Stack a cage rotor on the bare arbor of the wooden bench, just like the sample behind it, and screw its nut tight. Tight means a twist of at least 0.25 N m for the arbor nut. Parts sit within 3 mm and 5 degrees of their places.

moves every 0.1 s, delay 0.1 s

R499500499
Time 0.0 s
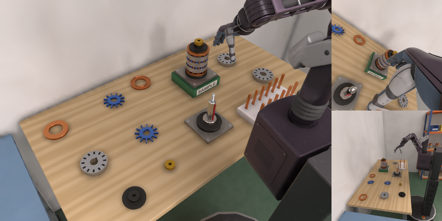C546 R545626442500600500459500591081t513490603i518589604m503590605r489590602l476588586e621580435

R499497499
R499490499e500491500
R499481499e500482500
R499474499e500475499
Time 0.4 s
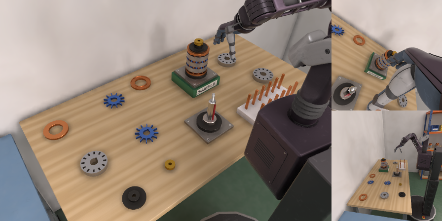C546 R545624442500600500459500591081t513490603i518589604m503590605r489590602l476588586e622580435

R499473498e500475499
R499475499e500476500
R499481499e499477502
hold
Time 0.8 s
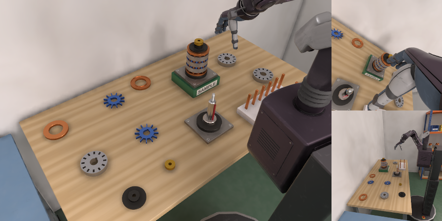C546 R545614442500600500459500591081t513490603i518589604m503590605r489590602l476588586e622570435

hold
hold
R499499499
hold
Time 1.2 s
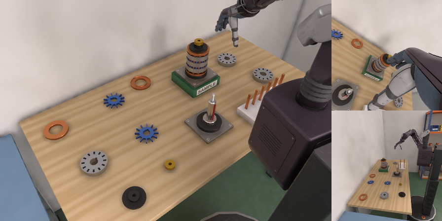C546 R545613442500600500459500591081t513490603i518589604m503590605r489590602l476588586e622567435

hold
Rm500499500
Ri498500500m500487500r500493501l500499501
Ri497500500m500460488r500468497l501483506
Ri496500500m501454471r501447475l505456499
Ri497500500m502465461r502455458l506448476
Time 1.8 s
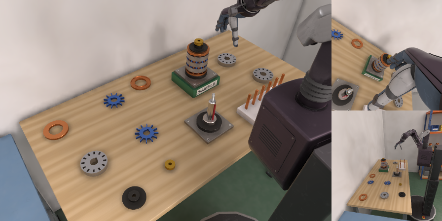C546 R545612442500600500459500591078t513490603i516589604m503572604r489578603l477583588e622567435

Rm502485470r501478462l504465460
Rl501489469
Rm500499495l500501486
Rr500500498l500500496
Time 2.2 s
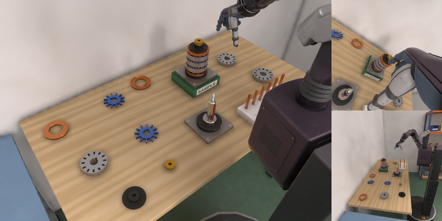C546 R545612442500600500459500591061t513489603i513589604m505537564r491534561l482532555e622567435

R497503503t500508501i499492501m500500499r500500496l501500497
R494508510500501502500t500512497i500489497e498499498
R489516521500503503500t500512494i500487491e495496496
R484522531500504505500t500512488i500488487e491499500
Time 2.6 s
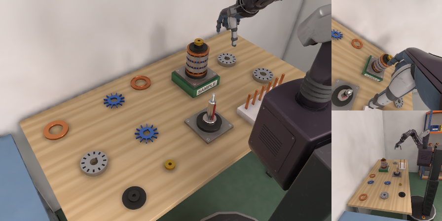C546 R544614443499600500460500592049t513497604i513581605m505537563r491534557l482533551e621567435

R481527539499505506500t500511489i500490490e487509511
R480530542499505507500t500506497i500499500
R480532543499506507500t500509498i501492498m500500498r500500498l500500498
R480531542500506507500t500502498i500498499m500500499r500500499l500500499
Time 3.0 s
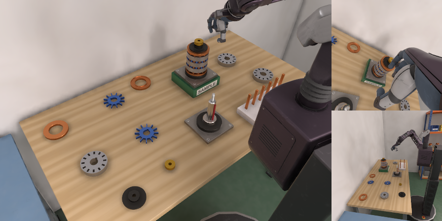C546 R537623457492600499465499594029t513511593i513568593m505537563r491534556l482533550e617569438

R479531542500506508500t500499497i500499497m500500501l500500501
R479531542500505508500t500500498i500501499m500500501l500500501
R480531542500505507500i500499500
R481531542500506507500
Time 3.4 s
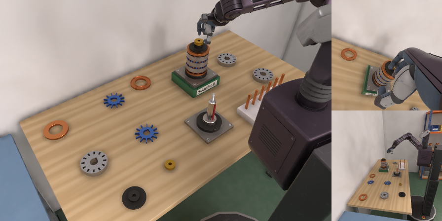C546 R529636474482598498472497596026t513513591i513566591m505537562r491534555l482533550e610580447

R480531541500506507500
R480531541500506508500
R482527536500505507500
R486521528501504505500e484522506
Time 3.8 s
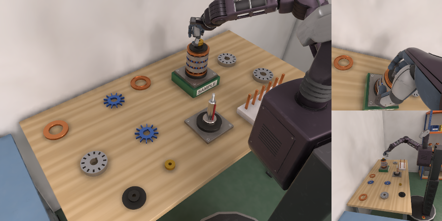C546 R521648490474597498480496598024t513514590i513564592m505537562r491534555l482533550e603592453

R491513517501502503500e488513503
R495506507501501502500
hold
hold
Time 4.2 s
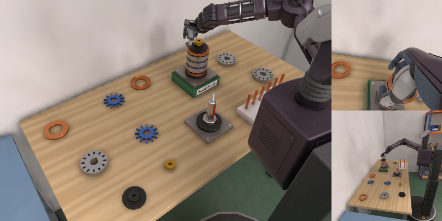C546 R517654499469595499483495598024t513514590i513564592m505537562r491534555l482533550e598598455

R500499499
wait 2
R499499498
R499498498
hold
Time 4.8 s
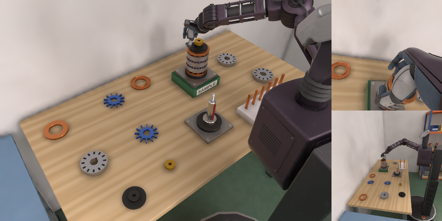C546 R517654499469595500484495599024t513514590i513564592m505537562r491534555l482533550e598598455

R499499498
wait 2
B504500504
B515500516
B530501533
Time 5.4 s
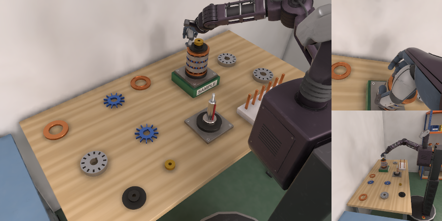C546 R517654498469595500483495598024t513514590i513564592m505537562r491534555l482533550e597598455

B543502547
B551502556
B552502557
B545502551
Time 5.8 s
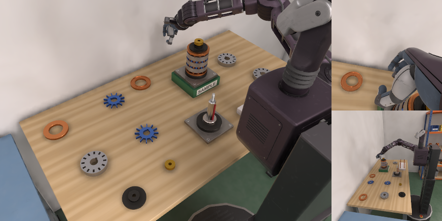C546 R492654503469595496472495596024t513514590i513564592m505537562r491534555l482533550e578598470

B534501538
B519501521
hold
hold
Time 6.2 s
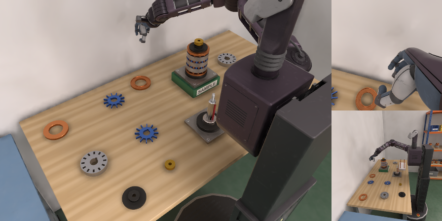C546 R468654506470595492461495592024t513514590i513564592m505537562r491534555l482533550e558598482

hold
hold
hold
hold
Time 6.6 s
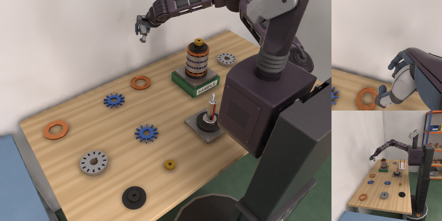C546 R469653505470595493461495592024t513514590i513564592m505537562r491534555l482533550e558598481

hold
hold
hold
hold
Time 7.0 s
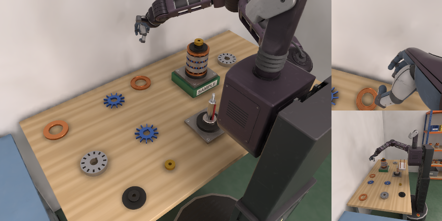C546 R469654505470595493461495592024t513514590i513564592m505537562r491534555l482533550e558598481

R500501499
R500510498
R500521498
R499537499
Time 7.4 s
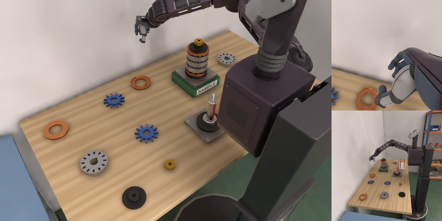C546 R469655505470595493461495592024t513514590i513564592m505537562r491534555l482533550e557599482

R499548499e493526504
R500556499e490530503
R500557499e491533502
R500556499e490537501
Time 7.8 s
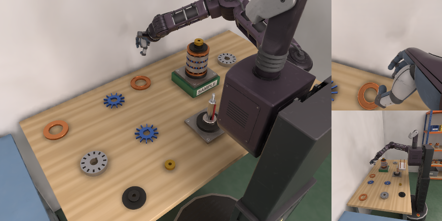C546 R468672505470595492461495592024t513514590i513564592m505537562r491534555l482533550e555608483

R500556498e490538499
R500556499
R500553499e496549497
R500546499e501547496
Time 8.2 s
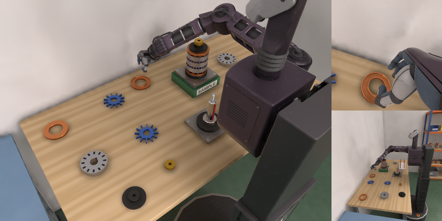C546 R468694505470595492461495592024t513514590i513564592m505537562r491534555l482533550e551623483

R501534500e501536496
R500517500
R500506499
hold
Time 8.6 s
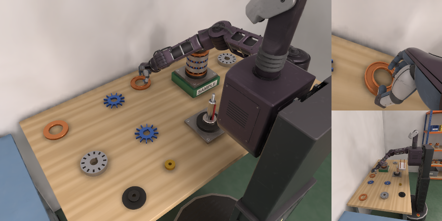C546 R469709506470595492461495592024t513514590i513564592m505537562r491534555l482533550e551637481

hold
hold
R500508499
R500516498500501500500
R500523498
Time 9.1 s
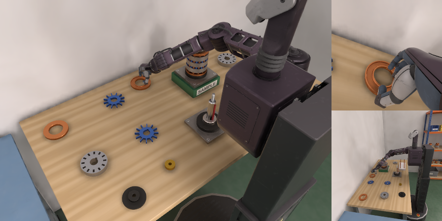C546 R469711506470595492461495592024t513514590i513564592m505537562r491534555l482533550e551638481

R499524498
R499522498
R500519498
R500514499
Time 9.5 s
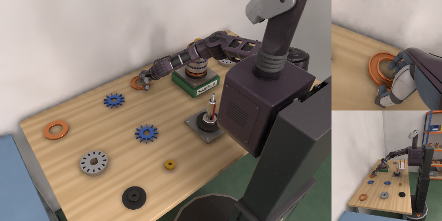C546 R468720505470595492462495592024t513514590i513564592m505537562r491534555l482533550e549645478

R500511499
hold
hold
R500501499t501500501
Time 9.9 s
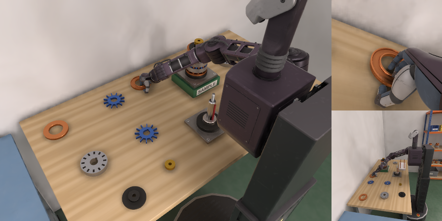C546 R468723505470595492462495592023t513515590i513564592m505537562r491534555l482533550e548648476

R500501499500500500500
hold
Rt500499501
R501502498
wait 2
Rt499498501
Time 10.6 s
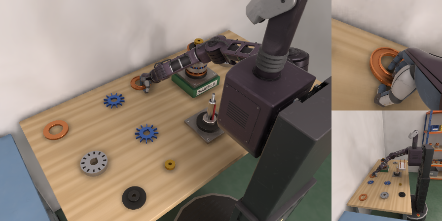C546 R469723505470595492462495592023t514515590i513564592m505537562r491534555l482533550e548648476

hold
Rt498498501
Rt499503501i500495500
Ri501495500
Rt500503500i501495500
Rt500503500i501495500
R500501500i501495500
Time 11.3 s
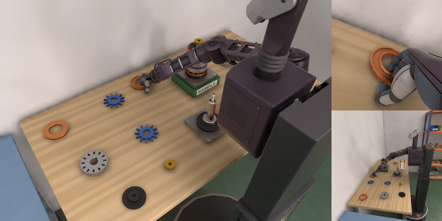C546 R469723505470595492462495592019t514517590i514559592m505537562r491534555l482533550e548648476

Rt500503501i501495500
Rt500503501i500495500
Rt500504500i500497500
Rt500504500i500500499
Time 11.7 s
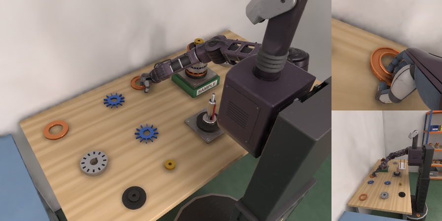C546 R469723505470595492462495592013t515520591i515554592m505537562r491534555l482533550e548648476

Rt500504500
Rt500506498i501491496m500500499r500500499l500500499
R500501499t501514494i503483492m500500497r500500498l501500498
Rt502519490i505479487r500500497
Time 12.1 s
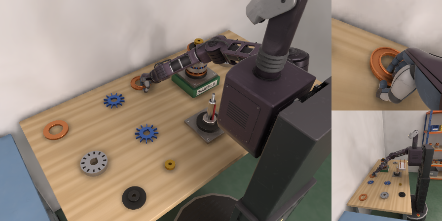C546 R469723505470595492462495592009t515523590i515554591m505537562r491534555l482533550e548648476

R500501499500499500500m500500497l501500498
Rt502521489i505479487m500500497r500500498l501500498
Rr500500498
R500502499i505479486m500500497r500500498l500500498
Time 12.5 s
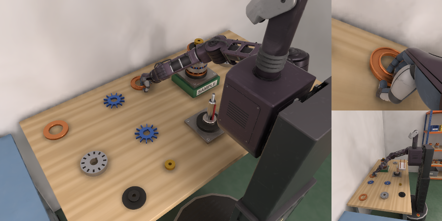C546 R469723505470595492461495592009t515523591i515553592m505537558r491533552l482533547e549648476

hold
Rt502521488m500500498r500500498l500500498
R500501499m500500498r500501498
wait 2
Rm500501499r500501499l500501499
R500500499
R500499499
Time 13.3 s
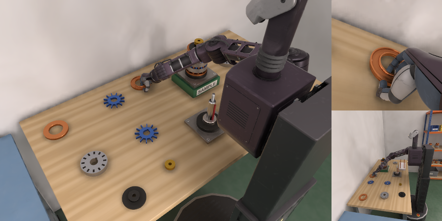C546 R469723505470595492461495592009t515523591i515553592m505537553r492535548l482534544e549648476

R500498499
R500496499t501519489i504480487m500500499r500501499l500501499
R500495499t500514492i503484491
R500494498t500510494i502487493r500501499
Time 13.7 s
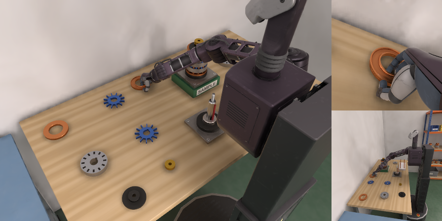C546 R469723505470595492461495592009t515524591i515553593m505538553r492535548l482535543e549648477

R499495498t500512493i502485491
R500495499t502514492i503483489
R500494499t501512494i503485491
R500492499t502514493i501482489
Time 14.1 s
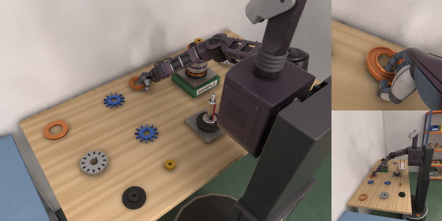C546 R469722505470595492461496592009t514524590i517553593m505538552r492536547l482535542e549647477

R500490499t503516492i503481487
R500485499t502518490i505479486
R500482499t502520489i505478484
R500480499
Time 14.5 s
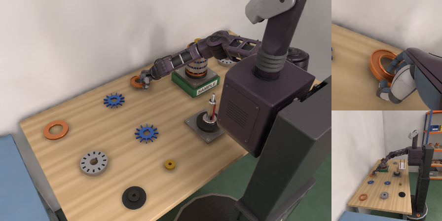C546 R469718505470595492461496592009t515524591i514553593m505538552r492536547l482535542e550645479

R500483499
R500489499
hold
R500498498
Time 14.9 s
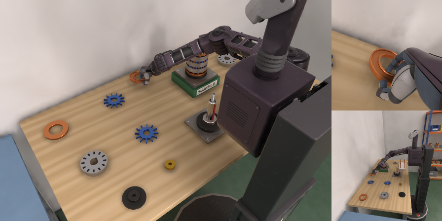C546 R469713505470595492461496592009t515524591i515553593m505538552r492536547l482535542e552641481

hold
hold
R500493499
R500486499e501489503
R503475502502501501500e505481507
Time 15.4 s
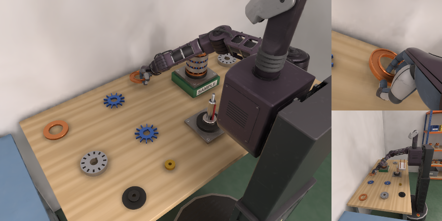C546 R469712505470595492461496592009t515524591i515553593m505538552r492536547l482535542e552641481

R507468505503502501500
R514459510505504501500
R519453514506505501500
R523449518507505500500e524468513
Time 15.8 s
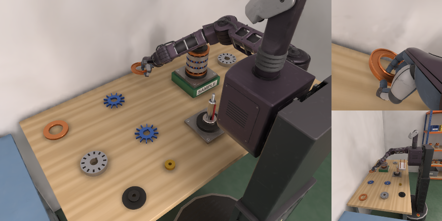C546 R472699508468595497464491593009t515524591i515553593m505538552r492536547l482535542e556633485

R524449519507505500500e523466510
R525451520508506501500e525468508
R527453521508507501500
R531459524509508500500
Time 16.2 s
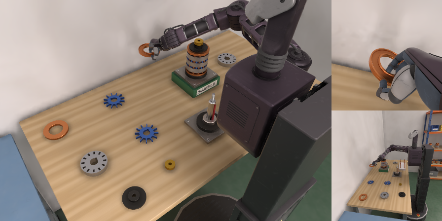C546 R482680517467594508472482594009t515524591i515553593m505538552r492536547l482535542e565620489

R534462527510508500500
R535466529511508499500e527484503
R536466529511509499500e525485502
R535467529511509499500e524487501
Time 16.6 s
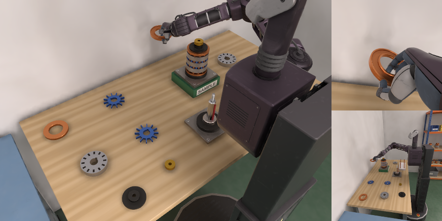C546 R495666529470592524482470594009t515524591i515553593m505538552r492536547l482535542e577613491

R535468529511509500500e524488500
R536471530512509499500e523490499
R537475530512509499500e522493499
R539483531512510498500e520500500
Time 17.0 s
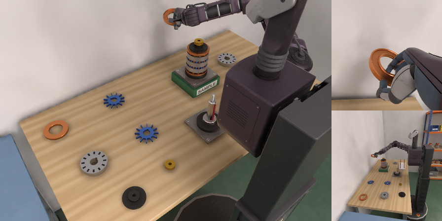C546 R509655542474588540493457590009t515524591i515553593m505538552r492536547l482535542e586608491

R538491531512510498500e516505501
R533498527510508498500e513507501
R525499520508506499500e510504500
R513498510505503499500e505502500
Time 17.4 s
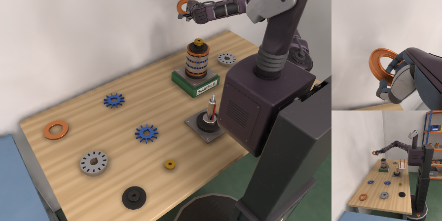C546 R523652554481582555502445583009t515524591i515553593m505538552r492536547l482535542e593609491

hold
hold
hold
hold
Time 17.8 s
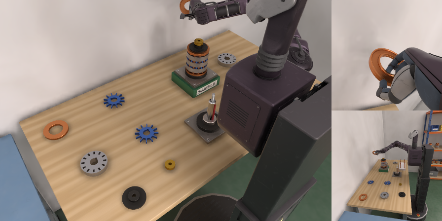C546 R525652556483580557503443582009t515524591i515553593m505538552r492536547l482535542e594609491

B498501500
B493504500
B485508500
B477512500
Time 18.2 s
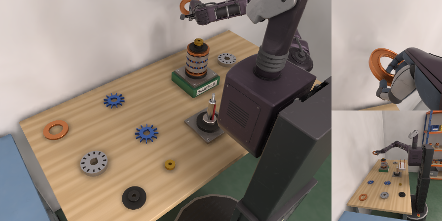C546 R525652555483581557503443582009t515524591i515553593m505538552r492536547l482535542e594609490

B469517500
B462521500
B456525500
B450527500
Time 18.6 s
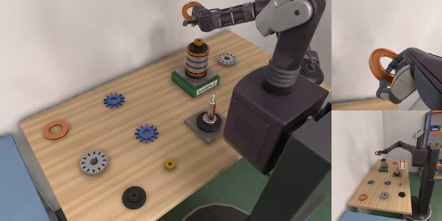C546 R528652539483580557503443582009t515524591i515553593m505538552r492536547l482535542e596609477

B445530500
B440532501
B438534501
B436535500
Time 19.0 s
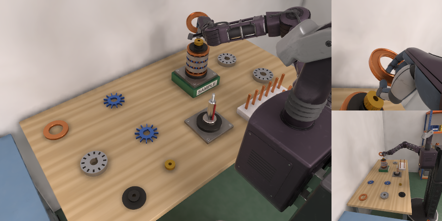C546 R532652514483580557503443582009t515524591i515553593m505538552r492536547l482535542e600609452

B434536500
B434536500
B435536500
B438535500
